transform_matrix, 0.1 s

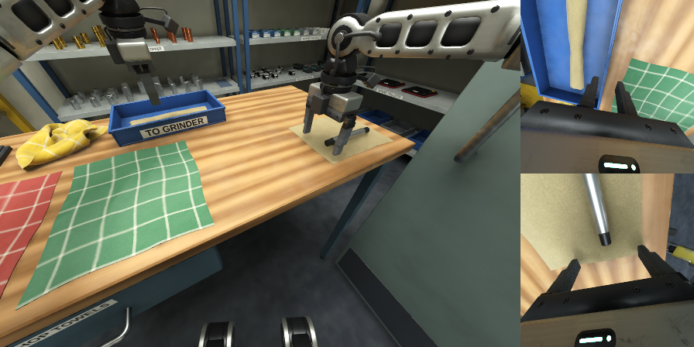R 506 -181 880, 0 0 -100, -91 -41 0, 104. L 584 238 967, 12 7 -99, -89 -43 -14, 31. Base. Head -3 43. Camera 123 -4 1120, 73 -4 -68, -5 -100 0
right matrix: 0.412 -0.911 0.001 0.506 -0.911 -0.412 0.002 -0.181 -0.001 -0.002 -1.000 0.880; gripper: 0.104
left matrix: 0.432 -0.894 0.120 0.584 -0.902 -0.427 0.070 0.238 -0.012 -0.138 -0.990 0.967; gripper: 0.031
base: 0.000 0.000 0.000
head: -0.050 0.751

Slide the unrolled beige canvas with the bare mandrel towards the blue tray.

right matrix: 0.412 -0.911 0.001 0.506 -0.911 -0.412 0.002 -0.181 -0.001 -0.002 -1.000 0.878
head: -0.047 0.751
